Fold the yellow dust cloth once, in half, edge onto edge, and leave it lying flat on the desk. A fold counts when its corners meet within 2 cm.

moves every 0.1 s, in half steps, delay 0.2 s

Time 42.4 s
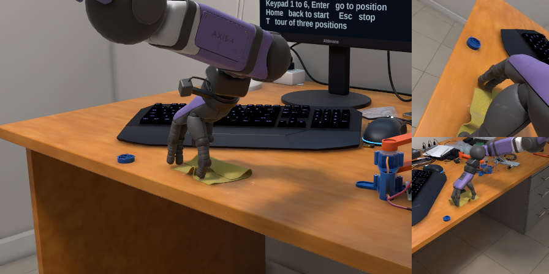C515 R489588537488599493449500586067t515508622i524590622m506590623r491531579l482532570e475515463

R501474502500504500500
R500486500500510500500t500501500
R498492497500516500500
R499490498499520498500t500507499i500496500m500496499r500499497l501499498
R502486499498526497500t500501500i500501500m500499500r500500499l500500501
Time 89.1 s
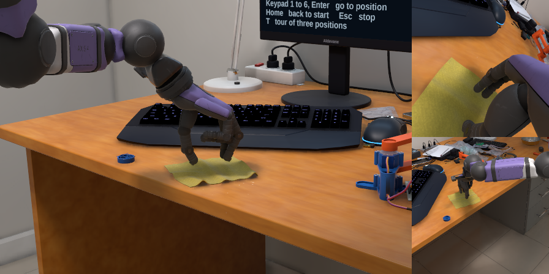C515 R498586539500600500595500532045t515516622i523575623m506576622r492531578l482532570e441527459

Rt501514497i500494499m500494498r500499496l501499496
R500504500t500501500i500502500m500501500r499500500l500500501
R502508499r500501501
R502510499
R502510499
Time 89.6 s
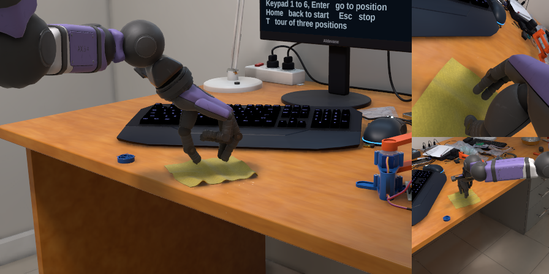C515 R498586539500600500595501532040t515521621i523575623m506575622r491531578l482532570e441527458

R500510500
R500510500
R501510502
R500510500
R500510500
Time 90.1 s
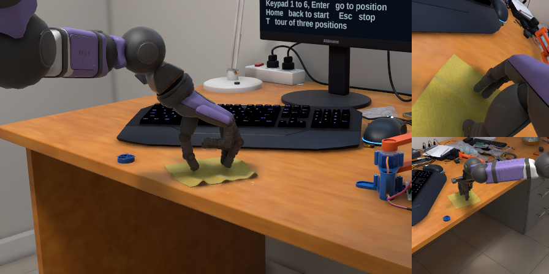C515 R499589539500600500595501532043t515518622i523577623m506576623r492532578l482532570e441527458

R500512500
R500500500
Rt501501500
hold
hold
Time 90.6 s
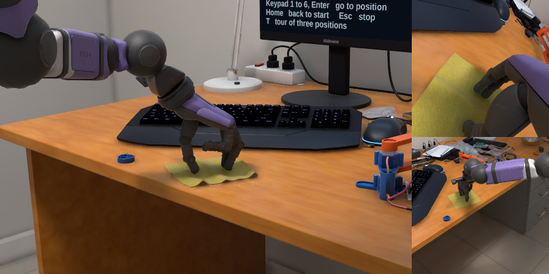C515 R499590539499600500595501532043t515518622i523577623m506576623r492532578l482532570e441527458

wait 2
R500504500
R500508500t500501501
Rt501501501
hold
R500508496500500500500
Rt502502500
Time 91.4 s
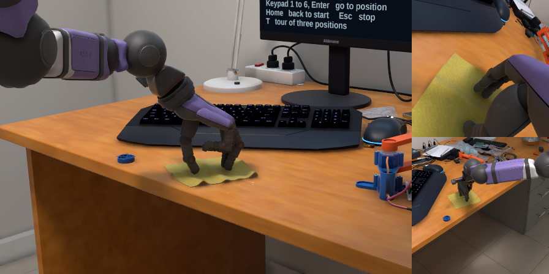C515 R499590539499600500595501532044t514518622i523577623m506576623r492532578l482532570e441527458

Rt503502500
R500508496498500501500
hold
R501508497
Rm500501501
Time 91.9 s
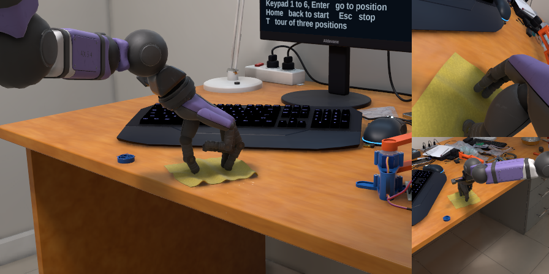C515 R499590539498600500595502532043t515519622i523577623m507576622r492532578l482532570e441527458

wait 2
R498508497t500505500i500494500m500496500
hold
Ri500494500m500495500
Rt500504500i500493500m500496500
Rt500504500i500494500m500496500
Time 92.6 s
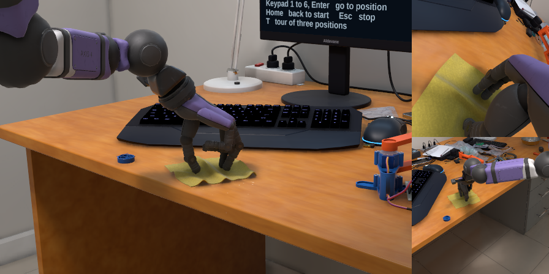C515 R499590539498600500595502532036t515521622i523571623m507572622r492532578l482532570e441527459

Rt500505500i500493499m500496500
R500506496i500493499m500496501
Rt500505500m500496500
R501508497500500500500t500505500m500496500
Rt500505500i500498500m500496500
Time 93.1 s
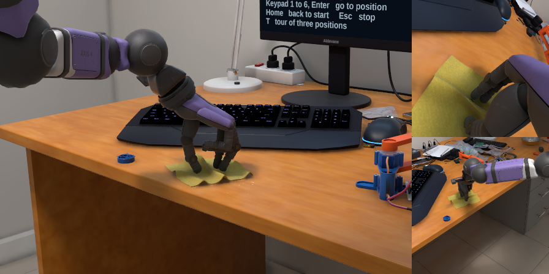C515 R499590539498600499595502532024t515524622i524561622m507566623r492532578l482532570e441527459

Rt500506500i500498500m500496501
Rt501506500i500497500m500496501
Rt501506500i500496499m500495500
R500508496t500506500i500496499m500495500
Rt500506500i500496499m500495500
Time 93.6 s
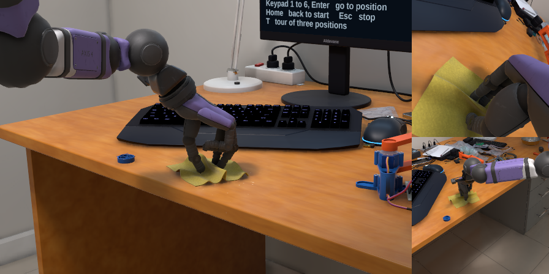C515 R499590539498600500595502532013t515529622i524557622m506558623r492532578l482532570e441527459

Rt500506500i500496499m500495500
R500506496t500506500i500496499m500495500
Rt501501500i500496499m500495500
R501508497i500497499m500495500
Rt501508498m499498499r500499499l501500500
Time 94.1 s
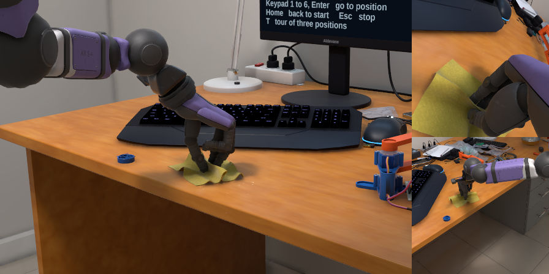C515 R498590539498600500595502532000t515536622i524550620m506551623r492532578l482532570e441527458

Rt502514495i499496498m499496497r500499496l501500497
Rt502519493i498494498m499494496l502499496
Rr500499496l502499496
Rr500499496l502499496
Rr500499496l501499496
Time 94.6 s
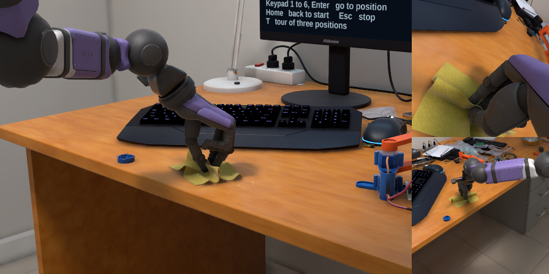C515 R499590539498600500595502532000t514537622i524549619m506550622r492531575l483531566e441527459

Rr500499496l501499496
R500508496r500499496l501500496
Rr500499496
Rr500499496l500500498
Rr500499496l500500498
Rr500500496
Rl500501499
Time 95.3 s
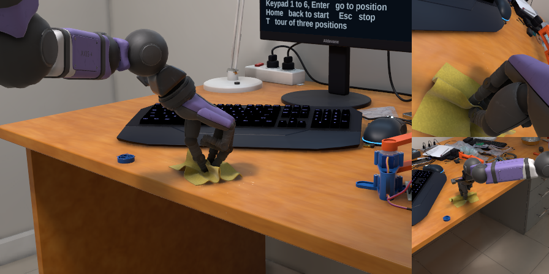C515 R499590539498600500595502532000t514537622i524548619m506550622r492528567l483530558e441527458

Rr500500497l500501499
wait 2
R501492497501500497500
R500484496500500496500
R499474498500500496500
R500464500499500498500
R500460500497500507500
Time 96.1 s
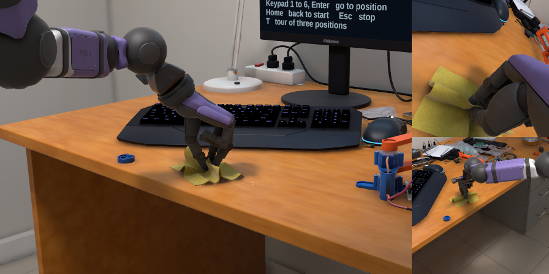C515 R499588539500600500595501532000t514537622i524548619m506550623r492528564l483531556e441527458

R498460501495502515500
R497466499493502523500
R495474499490500527500
R497486499492500518500
hold
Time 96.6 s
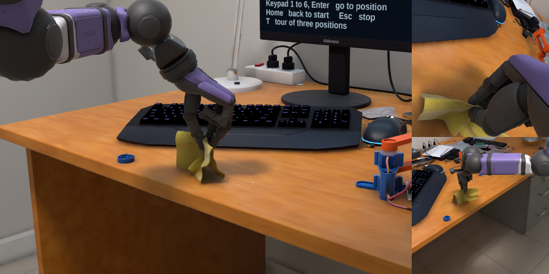C515 R497578538487599496594513531000t514537622i524548619m506550623r492528564l483531556e444524466

hold
hold
hold
R500500500
hold
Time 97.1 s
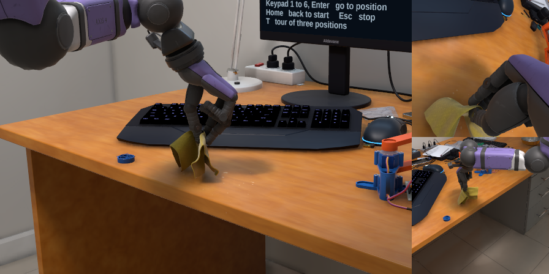C515 R497577538482598494593519531000t514537622i524548619m506550623r492528564l483531556e445523468

hold
hold
hold
hold
hold
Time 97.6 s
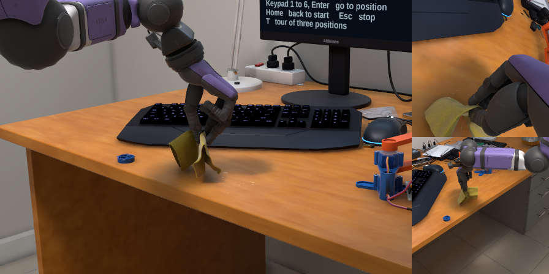C515 R497577538482598494593519531000t514537622i524548619m506550623r492528564l483531556e445523468

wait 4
R503500498496492498500
R506498494492482495500
R510500489491478493500
R513500487491476493500
R516500484490476492500
R518500483493476492500
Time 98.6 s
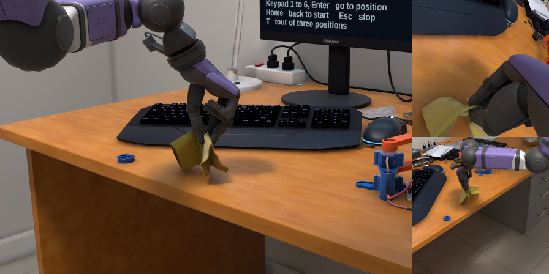C515 R499577536488598485588517544000t514537622i524548619m506550623r492528564l483531556e445524466

R515502482496478493500
R517502481497480495500
R512500486500484496500
R509500488501488497500m499492496
R505502492502494499500
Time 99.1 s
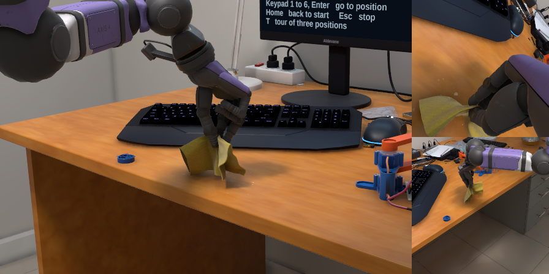C515 R504577531497598480579514560000t514537622i524548619m506550623r492528564l483531556e445526460

hold
hold
hold
hold
hold
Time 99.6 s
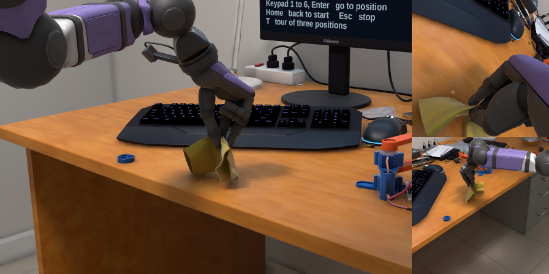C515 R504577530498598481577514562000t514538622i524548619m505549622r492528564l483531556e445527457

hold
hold
hold
hold
hold
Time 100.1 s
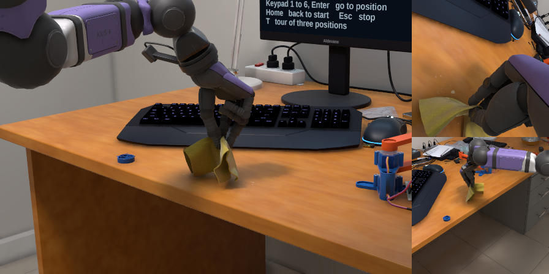C515 R504577530498598481577514562000t514538622i524548619m505549622r492528564l483531556e445527457

hold
R508496502501494502500
R515492505503488501500
R523494507503488501500
R526496512504488500500
R535498519506486499500
R535500519507486500500
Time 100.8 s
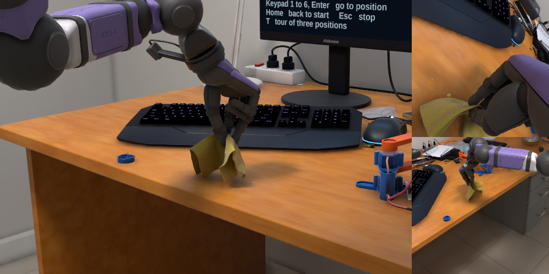C515 R508576532499598482573513568000t514538622i524548619m505549622r492528564l483531556e446527456

R533500520509486499500
R530500519511488498500
R523502514511490498500
R516500511511494498500
R509500507
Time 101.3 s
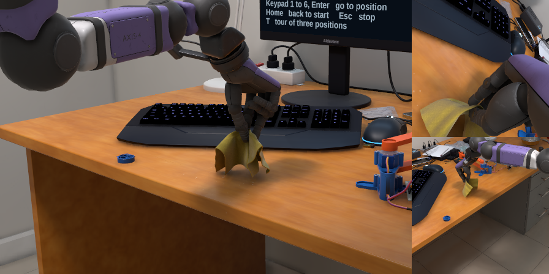C515 R517576537502599488564508577000t514538622i524548619m505549623r492528564l483531556e451527453

hold
R501500502502500499500
R500500500
hold
hold
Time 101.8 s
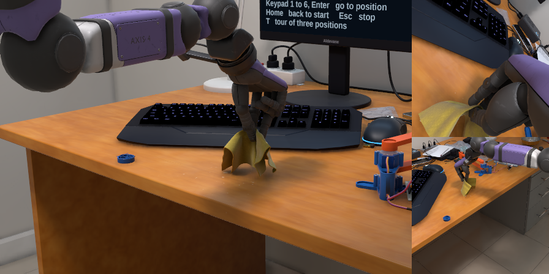C515 R519576538503600492563504578000t514538622i524548619m505549623r492528564l483531556e451527453

hold
hold
R498500492503498501500
R495500484507496500500
R493502476509496499500
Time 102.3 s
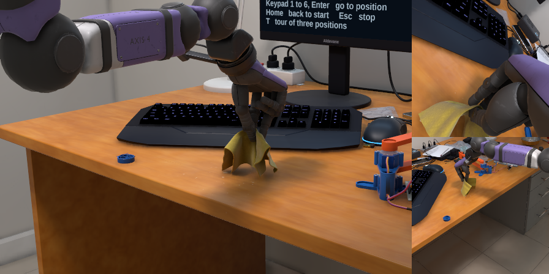C515 R519576538503600493562504578000t514538622i524548619m505549623r492528564l483531556e451528452

R491504473511496498500
R490504471511494498500
R491504473509494499500
R495502487
R497502495503500501500
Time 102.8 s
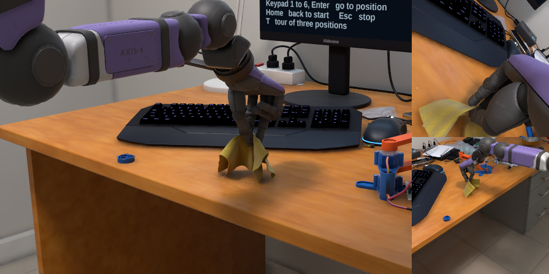C515 R517577532505600501559496581000t514538622i524548619m505549623r492528564l483531556e446530442

hold
hold
hold
hold
hold
